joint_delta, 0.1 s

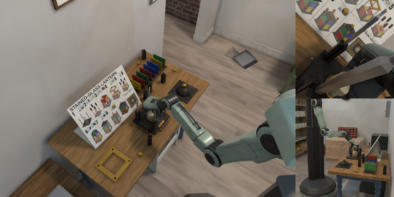R joints -33 15 83 6 -61 -23, 576 350 63, 11 -9 -99, 62 78 0, 40, tips 20 15 148, 19 97 150, 8 52 89, -13 48 79. Torso joints 747. Base. Camera -252 419 1285, 61 -3 -79, -5 -100 1

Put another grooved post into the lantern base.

R500499503500500503498t500502500i500498500m500500500r500500500 B500500500
